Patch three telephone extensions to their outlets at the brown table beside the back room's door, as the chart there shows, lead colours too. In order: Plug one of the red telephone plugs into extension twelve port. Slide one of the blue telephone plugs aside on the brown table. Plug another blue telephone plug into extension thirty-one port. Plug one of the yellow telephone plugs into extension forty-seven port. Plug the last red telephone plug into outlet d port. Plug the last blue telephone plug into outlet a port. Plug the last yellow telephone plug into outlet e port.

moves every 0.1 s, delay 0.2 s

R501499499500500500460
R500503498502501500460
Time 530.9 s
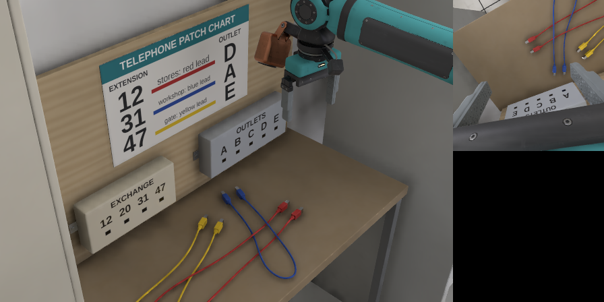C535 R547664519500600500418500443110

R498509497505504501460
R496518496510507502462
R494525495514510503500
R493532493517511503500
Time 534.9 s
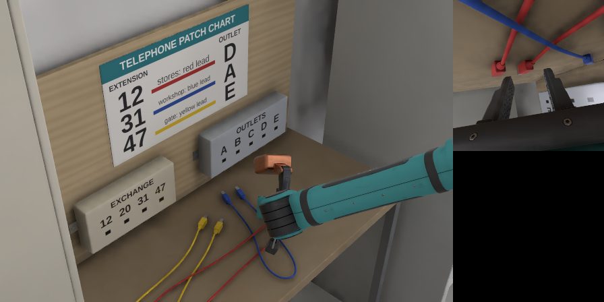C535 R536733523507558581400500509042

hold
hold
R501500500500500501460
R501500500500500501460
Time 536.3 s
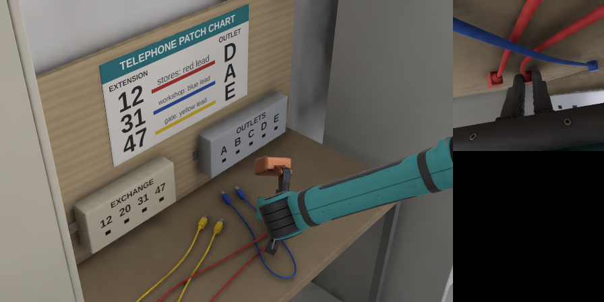C535 R536734525506559581400499508012

R473486487488492515500
R469490485487491517500
R467492482487491518500
R466492480487490519500
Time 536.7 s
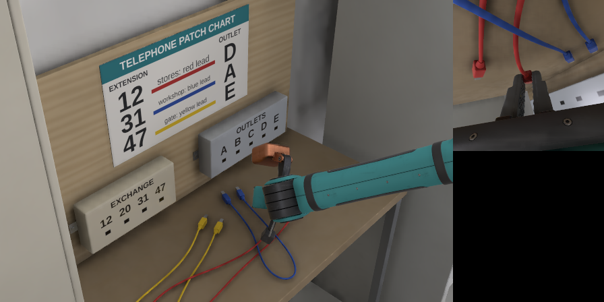C535 R528728521490568573401485501012

R465491478487490519500
R464492477487490519500
R462492475487491519500
R461492474487491520500
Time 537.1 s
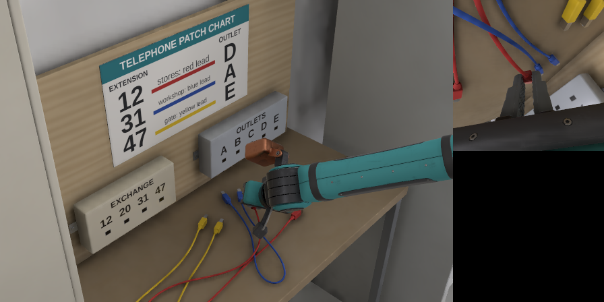C535 R518726515472573562406467495012

R460491474488491520500
R459491475489491521500
R458491477491491521500
R458492479492492522500
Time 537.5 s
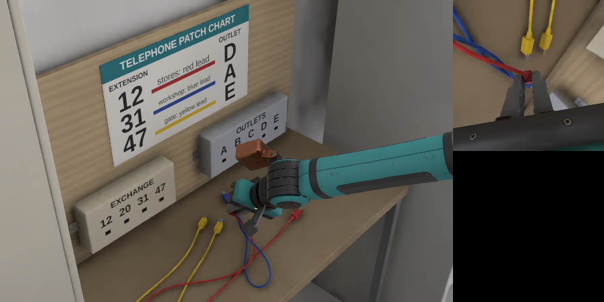C535 R503724506448572546417445492012

R459493480494492523500
R461493481494492523500
R463493480495492524500
R464493479495492523500
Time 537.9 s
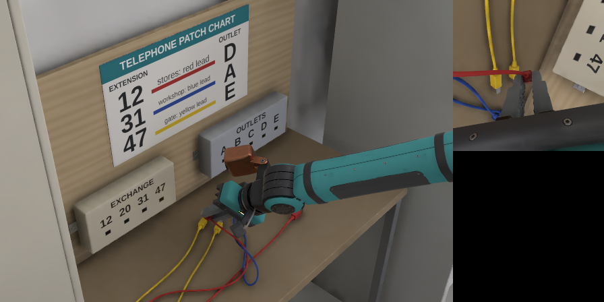C535 R491722501431562537431428491012

R464494476495491523500
R464494473494491523500
R465493472494491523500
R465493472493492523500
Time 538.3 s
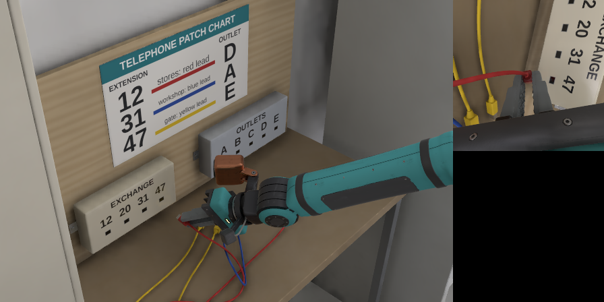C535 R477720493413542525455411491012

R465491473493494523500
R464491475493495523500
R464491479495497522500
R465493484496499520500
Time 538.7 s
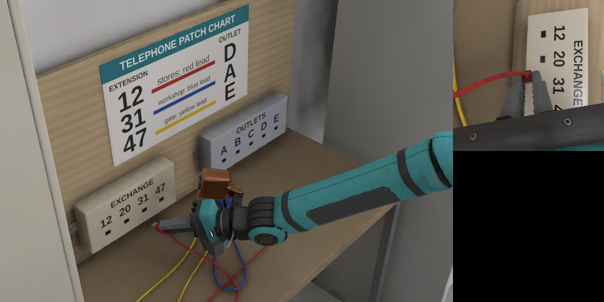C535 R467718485404523517476403495012

R468497490497500515500
R472499495498501511500
R482500498
R491500499
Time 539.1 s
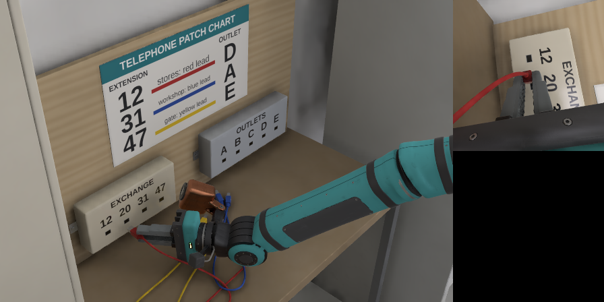C535 R454716480401502515497400499012

hold
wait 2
R500498499
R498498497
R497498495499500500500
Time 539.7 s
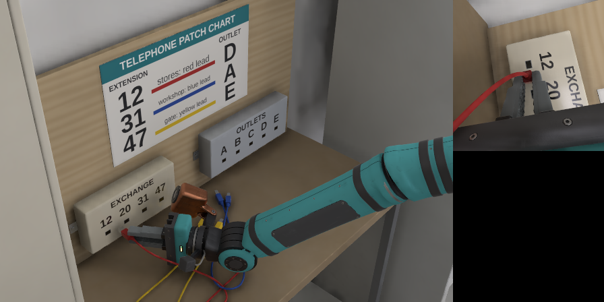C535 R452716480401500515500400500012

R496498494
R496498494
R496498495500499500500
R496499495
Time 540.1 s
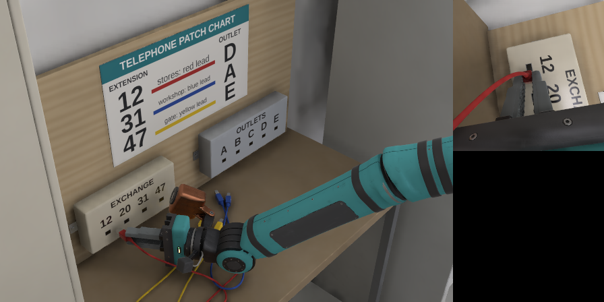C535 R450716479401500515500400500012

R496498495
R495498495
R495498495
R494498496
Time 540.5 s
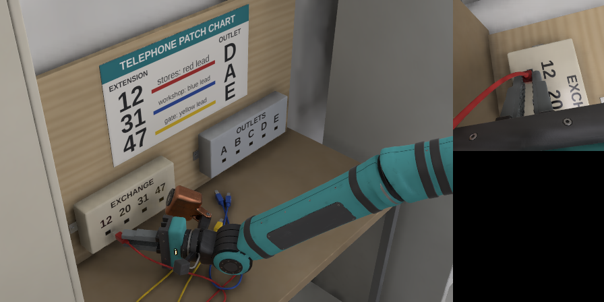C535 R449716477401500515500400500012

R495498497
R496497499
R496498501
R496498504
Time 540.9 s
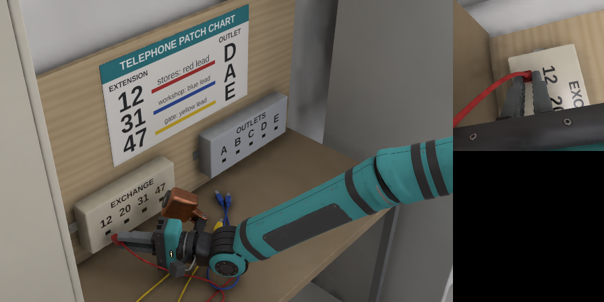C535 R447716476401500515500400500012

R496498505
R495498506
R493498507
R492498508
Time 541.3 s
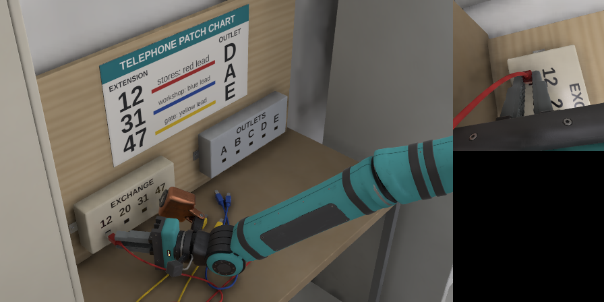C535 R446716476401501513499400500012

R501499500500501500500
hold
hold
hold
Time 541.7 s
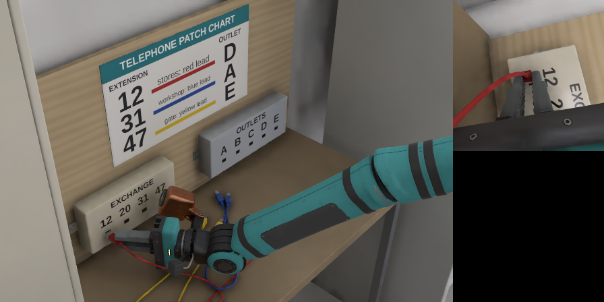C535 R446716476401501513499400500012

hold
hold
R500498502500502501500
hold
hold
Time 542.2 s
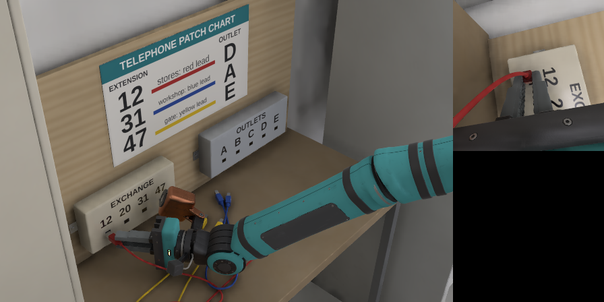C535 R446716476401501513499400500012

hold
R500499502
R500498501
R500497502
R500496502
R501497503
hold
